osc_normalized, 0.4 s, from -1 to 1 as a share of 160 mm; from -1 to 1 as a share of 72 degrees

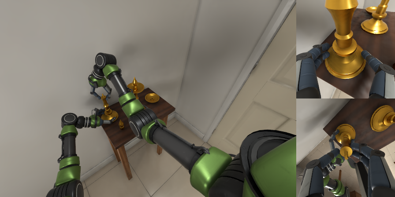R 726 23 987, 0 -2 -100, -29 -96 2, 28, tips 0 -23 145, 12 21 146, -12 23 147. L 720 27 830, 59 -66 -46, -78 -62 -11, 79, tips 0 49 145, 12 -47 147, -12 -48 146. Base. Camera 112 -29 1478, 69 -26 -67, -36 -93 0

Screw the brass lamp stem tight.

[0.000, -0.003, 0.001, 0.005, 0.001, 0.149, 0.89, 0.000, 0.063, 0.004, 0.000, -0.070, 0.004, 0.000, -0.073, 0.001, 0.000, 0.000, 0.000, 0.000, 0.000, 0.000, -0.20, 0.000, -0.001, 0.006, 0.000, 0.000, 0.000, 0.000, 0.000, 0.000, 0.000, 0.000, 0.000]
